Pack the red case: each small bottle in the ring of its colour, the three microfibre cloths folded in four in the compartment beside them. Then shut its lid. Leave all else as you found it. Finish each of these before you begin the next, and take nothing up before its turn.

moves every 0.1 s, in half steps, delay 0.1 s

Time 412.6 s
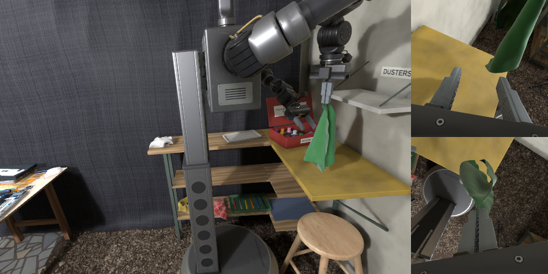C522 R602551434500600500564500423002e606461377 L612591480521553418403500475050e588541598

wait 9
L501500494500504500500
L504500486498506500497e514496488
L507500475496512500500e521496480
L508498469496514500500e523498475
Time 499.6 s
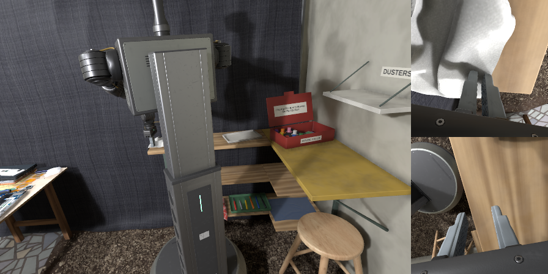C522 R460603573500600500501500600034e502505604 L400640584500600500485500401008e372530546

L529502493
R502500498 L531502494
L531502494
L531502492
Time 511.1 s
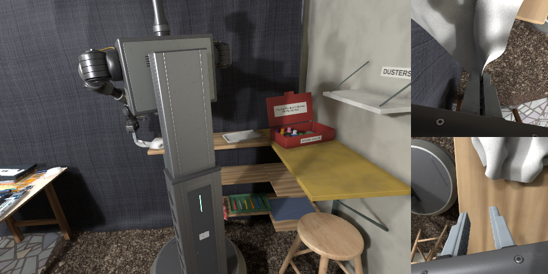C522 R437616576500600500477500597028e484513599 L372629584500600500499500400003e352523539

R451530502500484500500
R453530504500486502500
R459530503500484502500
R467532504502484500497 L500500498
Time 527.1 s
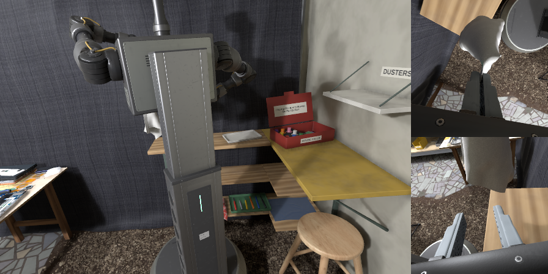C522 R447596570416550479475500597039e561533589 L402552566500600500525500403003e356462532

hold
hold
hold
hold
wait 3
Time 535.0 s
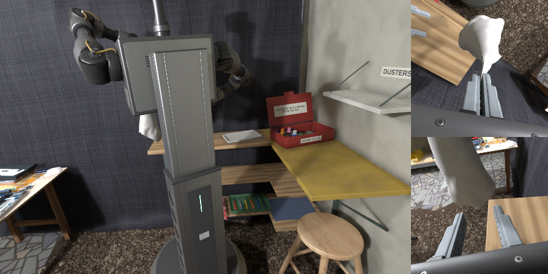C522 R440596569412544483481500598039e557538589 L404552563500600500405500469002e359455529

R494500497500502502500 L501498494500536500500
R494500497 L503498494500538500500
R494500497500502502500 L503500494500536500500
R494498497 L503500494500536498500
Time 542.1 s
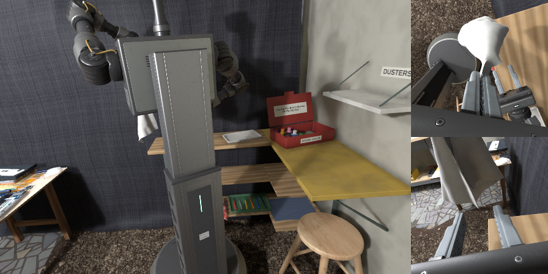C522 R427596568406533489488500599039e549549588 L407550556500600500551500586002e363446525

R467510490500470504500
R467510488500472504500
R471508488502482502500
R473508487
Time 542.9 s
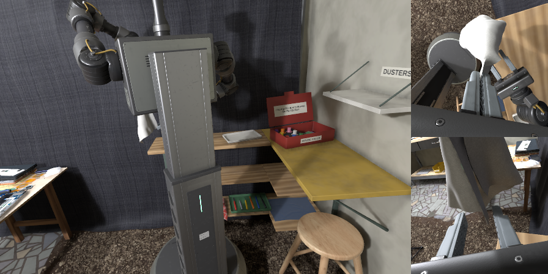C522 R415600564410530468467499594036e534549592 L407550556500600500550500586002e363446525

hold
hold
R500500498
hold
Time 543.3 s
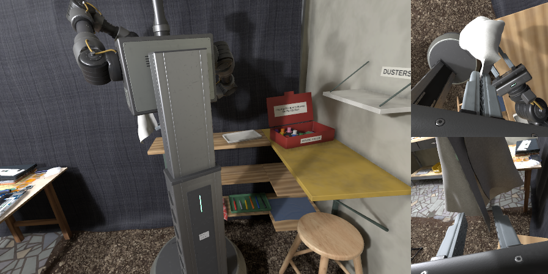C522 R413601563410530468467499594036e532550592 L406550556500600500551500586002e363446525

hold
hold
hold
hold
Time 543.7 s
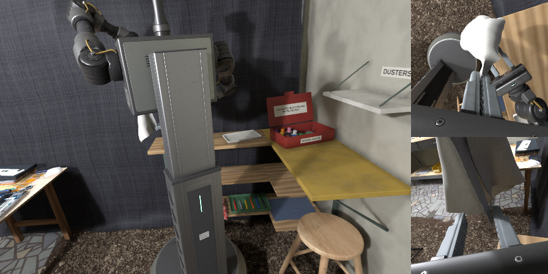C522 R413601563410530468467499594036e532550592 L407550556500600500551500586002e363446525

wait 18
R500498502500500500491
R500498504500500500482
R497500506
R498500504500500500484
R498500504
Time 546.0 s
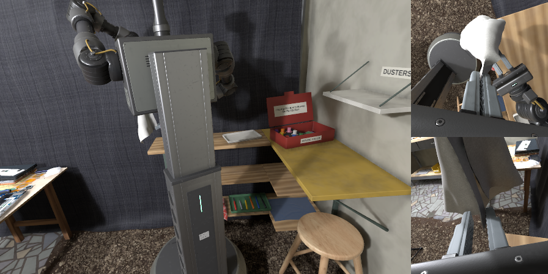C522 R413601564410530468467499594018e532550592 L407550556500600500551500586002e363446525

R500498504500500500492
R500498504
hold
R500500502
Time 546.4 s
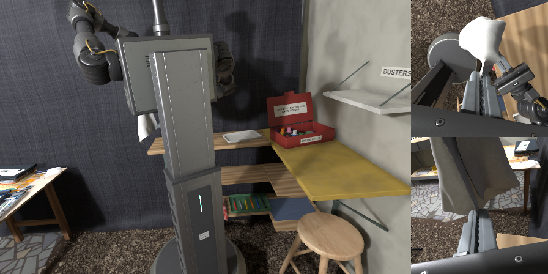C522 R413601565410530468467500594002e531550592 L407550556500600500551500586002e363446525

hold
hold
hold
hold
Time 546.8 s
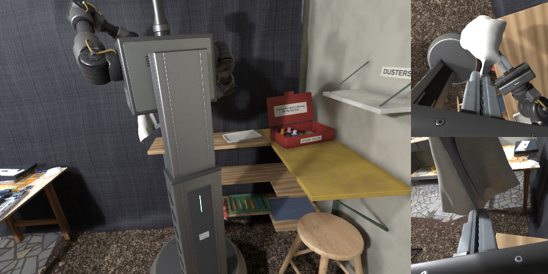C522 R413601566410530468467500594002e531550593 L407550556500600500551500586002e363446525

hold
hold
hold
hold
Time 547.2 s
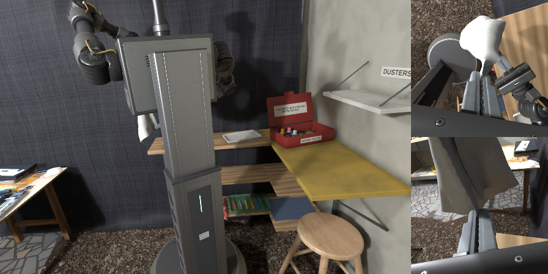C522 R413601566410530468467500594002e531550593 L407550556500600500551500586002e363446525

R509496505501500494500 L502500498500494498500
R522494515504500486500 L506500501499488494500e494502499
R537490529507498479500 L510502503495482489500
R546486536509498473500e521428529 L509504505493480487500
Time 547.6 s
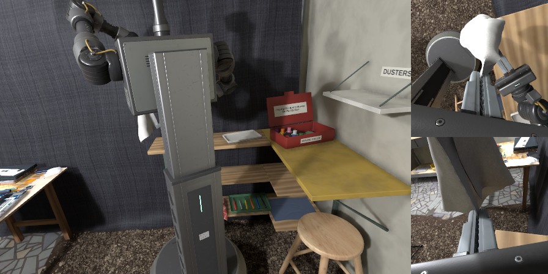C522 R415600567411534469467500594002e533547594 L407550556502600499548500588002e363447525

R554480537512498471500e521418529 L511506505494478485500
R555478531512498471500e521422523 L511506505496476485500
R557476527512498469500 L512504503496474485500
R560474523510498469500 L514504504496474485500
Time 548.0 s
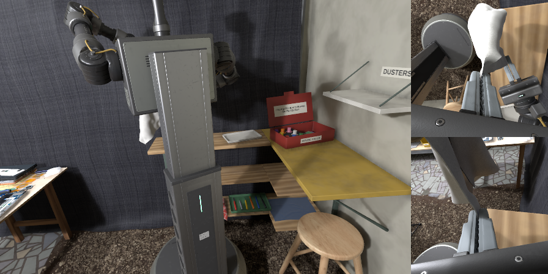C522 R425597575420552471466500594002e537532599 L409552558512599496533500594002e358451525

R560470519510496469500 L513504506498476486500
R560468517512496469500 L513506506498476484500
R559468513512498469500 L513506506498476484500
R560466507512498469500 L511504505498476484500
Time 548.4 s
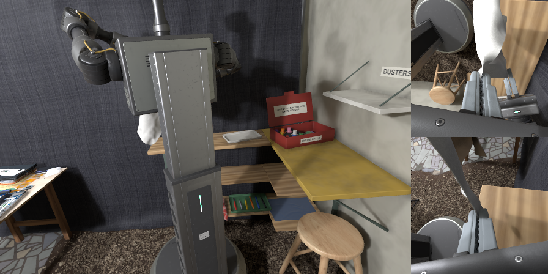C522 R437591579433570475464500593002e541518601 L412553559523597497516500599002e352456525

R558462503512498469500e497422506 L511504505500476484500
R559460499512496469500 L512504503500476484500
R555458499512496469500 L514506504500474484500
R553456498512498469500 L512506503502474484500
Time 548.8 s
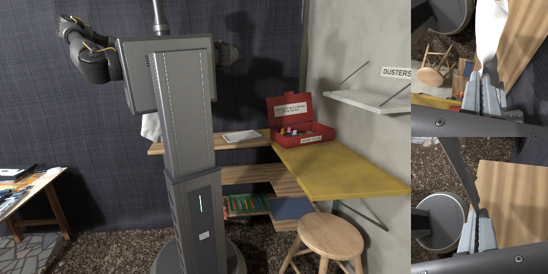C522 R449584581449584481463499593002e542503602 L415554561534594500499500600002e345461525

R548452502512498467500 L511504505502476484500
R544450503512496465500 L511504505504476484500
R535448508512496465500 L511504505504476484500
R531448510514498467500e447416490 L511506505504476484500
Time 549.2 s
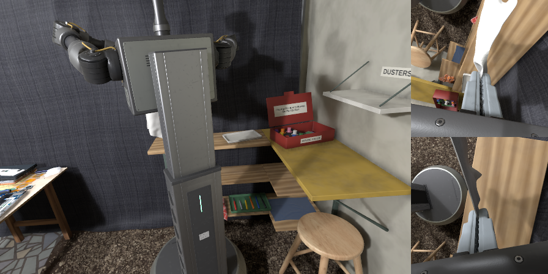C522 R460574582469594488462500592002e538488602 L417555563543590508482500598002e339467523

R527446511514498467500 L511504505504476484500e481520492
R525446511514498467500 L512504503504476486500e481518492
R519454508511498473500 L510502503505480489500
R514466504509498479500 L508504501503486492500
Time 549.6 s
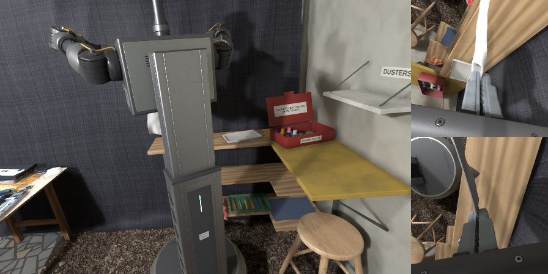C522 R465563584491599497461499592002e527471599 L420556564551584519465500594002e335472522

R508482501 L504502500502492496500
hold
hold
hold
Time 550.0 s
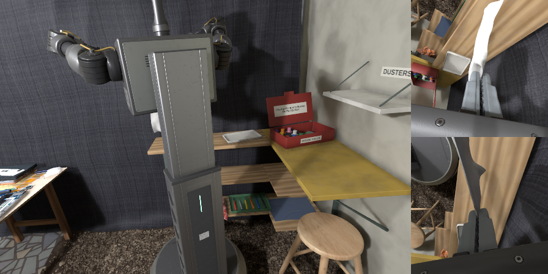C522 R467559585500600500460500592002e522466597 L421556564553582524459500591002e333475521

hold
hold
hold
hold
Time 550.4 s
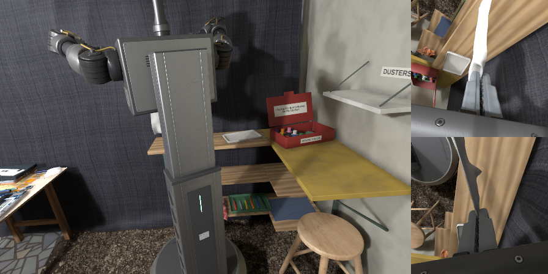C522 R467559585500600500460500592002e522466597 L421556564552582524459500591002e333475521

hold
hold
hold
hold
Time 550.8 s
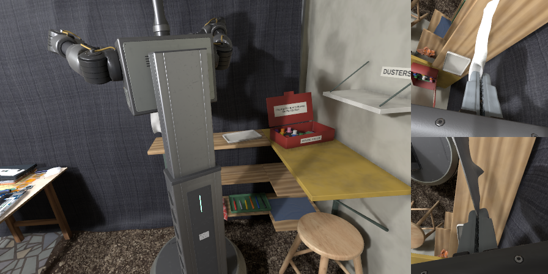C522 R467559585500600500460500592002e522466597 L421556565552582524459500591002e333475521

hold
hold
hold
hold
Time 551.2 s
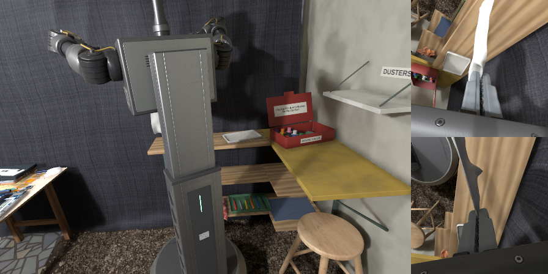C522 R467559585500600500460500592002e522466597 L421556564552582524459500591002e333475521

hold
hold
hold
hold
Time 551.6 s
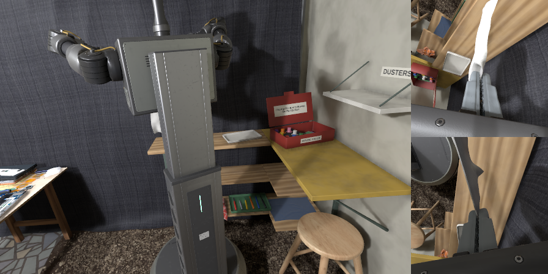C522 R467559585500600500460500592002e522466597 L421556564552582524459500591002e333475521

hold
hold
hold
hold
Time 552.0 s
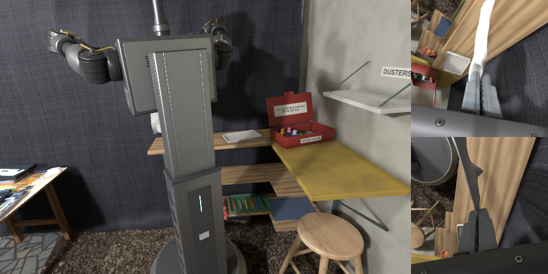C522 R467559585500600500460500592002e522466597 L421556564552582524459500591002e333475521

hold
hold
hold
hold
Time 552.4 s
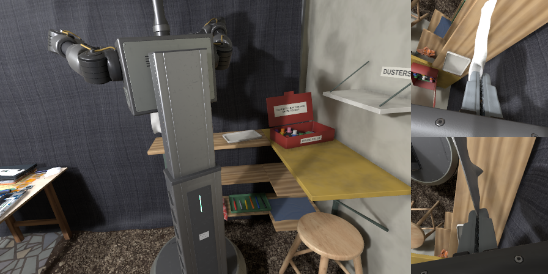C522 R467559585500600500460500592002e522466597 L421556564552582524459500591002e333475521

hold
hold
hold
hold
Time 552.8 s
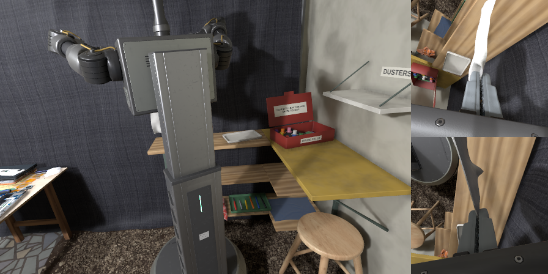C522 R467559585500600500460500592002e522466597 L421556564552582524459500591002e333475521

R498498498 L496498498
B500499497
B499499492
R502500500 B499499484
L500500498 B498499474
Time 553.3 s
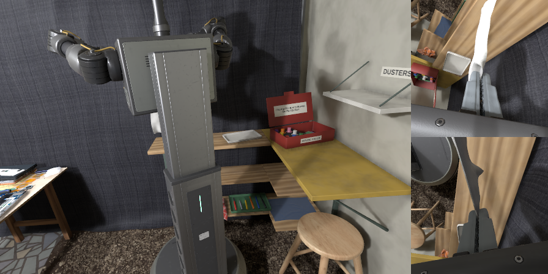C522 R467559585500600500460500592002e523466597 L421556564553582524460500591002e333475522

B498499466
L504500500 B497499459
B496499453
R504500498 B496499447
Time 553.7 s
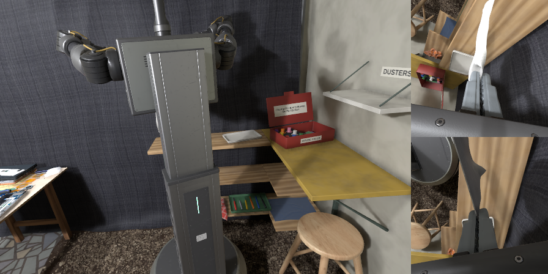C522 R478559583500600500468500595002e534466591 L430556567555582519468500595002e339475532

B495499440
L500500500 B495499434
L502500500 B494499430
B494499425
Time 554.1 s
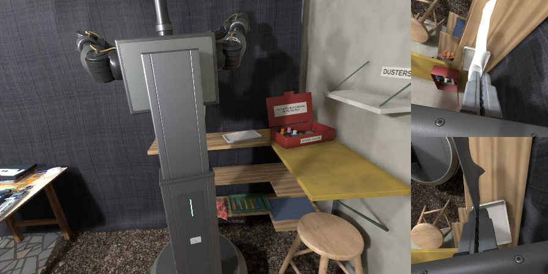C522 R497559578500600500484500599002e554466576 L447556570557582510484500599002e352475551

B494499420
R502498498500502498500 B494499417
B493499414
B492499411
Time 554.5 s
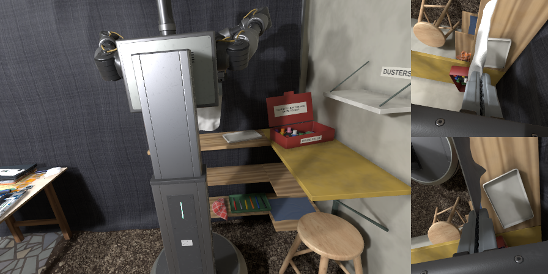C522 R521559566500600500507500600002e576466551 L471556569557582497506500600002e373475571

B493499410
B493499409
B493499410
R500500498500500500500 B493499412
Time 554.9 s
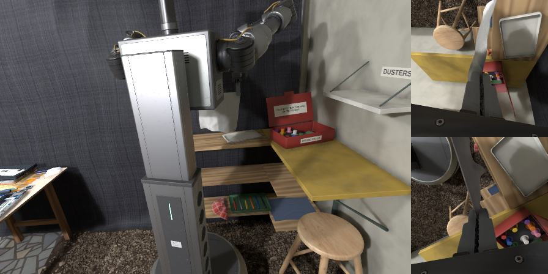C522 R545559546500600500532500595002e594466518 L497556562555582483531500595002e403475588

B493499412
B493499416
B494499418
B494499422
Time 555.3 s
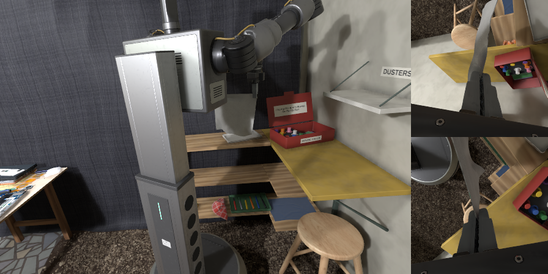C522 R562559522500600500554500584002e603466483 L519556549549582470553500585002e434475597

B494499427
B494499432
B495499438
R498498502 B496499445
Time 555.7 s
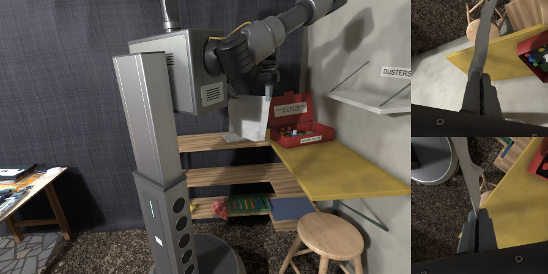C522 R572559498500600500570500571002e603466452 L535556533542582460569500572002e462475598

B496499453
B496499460
L498500504 B497498467
B498498474
